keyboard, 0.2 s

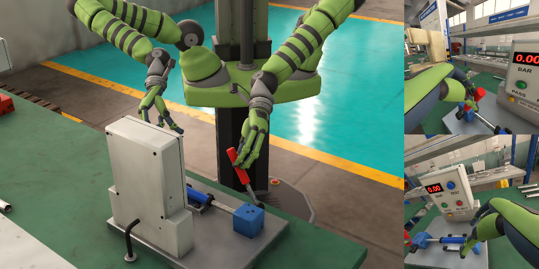R -126 667 1178, 47 71 -52, -74 0 -67, 37, tips 15 4 146, 15 77 144, 6 34 80. L 58 674 1030, -47 77 -43, -27 34 90, 18, tips 12 -26 147, 23 -58 144, 6 -61 143. Camera 859, -2 50 87, 100 5 0

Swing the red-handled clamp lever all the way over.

R> x1 L> d3 r3 s2 i1 j1 x4 thumb -8 23 2 index 4 -14 6 middle 0 -10 4
